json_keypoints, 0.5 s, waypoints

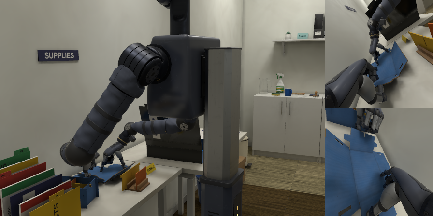R 551 -223 13, 2 1 -100, 64 77 2, 74, tips 14 -15 121, 16 103 125, 6 44 74, -10 40 67, -22 39 60. L 511 -28 55, 9 -32 -94, -28 90 -33, 4, tips 17 -21 106, 20 -35 72, 5 -45 83, -11 -41 75, -21 -39 60. Base. Camera -497 1073 577, 49 -86 -15, -87 -50 -1
{"right": {"points": [548.8, -224.2, 132.6, 521.4, -259.0, 11.7, 581.4, -187.3, 13.6], "thumb": [14.4, -15.5, 121.4], "index": [15.6, 102.6, 124.6], "middle": [5.9, 43.5, 74.1], "ring": [-10.3, 40.1, 66.5], "little": [-21.7, 39.0, 60.2]}, "left": {"points": [499.7, 9.7, 168.7, 507.8, -17.5, 51.5, 514.4, -38.9, 59.3], "thumb": [17.4, -21.3, 105.8], "index": [19.9, -35.0, 71.8], "middle": [5.3, -44.9, 82.8], "ring": [-10.8, -41.2, 74.7], "little": [-21.2, -39.1, 59.7]}, "base": [0.0, 0.0, 0.000]}

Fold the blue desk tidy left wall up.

{"right": {"points": [545.8, -225.2, 117.0, 522.1, -253.7, -3.6, 572.0, -193.4, -2.3], "thumb": [16.4, -6.0, 123.3], "index": [16.6, 91.1, 126.8], "middle": [5.9, 43.5, 74.0], "ring": [-10.4, 40.2, 67.1], "little": [-21.4, 39.0, 60.0]}, "left": {"points": [501.9, 5.0, 164.9, 509.1, -20.7, 47.0, 517.0, -45.9, 56.4], "thumb": [16.5, -22.4, 106.1], "middle": [4.4, -56.2, 99.3], "ring": [-11.7, -50.3, 90.7], "little": [-21.0, -39.1, 59.9]}, "base": [0.1, 0.0, 0.000]}
